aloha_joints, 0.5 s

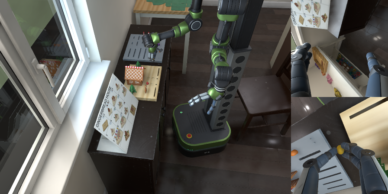R joints -4 -3 85 -31 -109 -51, 384 -255 876, 0 -1 -100, 62 78 -1, 8, tips 0 -13 145, 12 12 147, -12 12 147. L joints 71 -24 137 0 -105 -71, 250 449 1091, 68 10 -73, -74 8 -67, 126, tips 0 75 145, 12 -74 147, -12 -74 147. Torso joints 819. Base. Camera 631 1220 2161, -7 -65 -76, -98 17 -5
[1.235, -0.419, 2.390, 0.000, -1.834, -1.235, 1.00, 0.000, 0.075, 0.145, 0.012, -0.074, 0.147, -0.012, -0.074, 0.147, -0.068, -0.061, 1.491, -0.539, -1.901, -0.886, 0.06, 0.000, -0.013, 0.145, 0.012, 0.012, 0.147, -0.012, 0.012, 0.147, 0.819, 0.000, 0.000, 0.000]

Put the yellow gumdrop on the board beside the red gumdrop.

[1.235, -0.418, 2.389, 0.000, -1.835, -1.235, 1.00, 0.000, 0.075, 0.145, 0.012, -0.074, 0.147, -0.012, -0.074, 0.147, -0.458, 0.052, 1.400, -0.577, -1.860, -0.995, 0.00, 0.000, -0.008, 0.143, 0.012, 0.006, 0.145, -0.012, 0.008, 0.145, 0.819, 0.000, 0.000, 0.000]
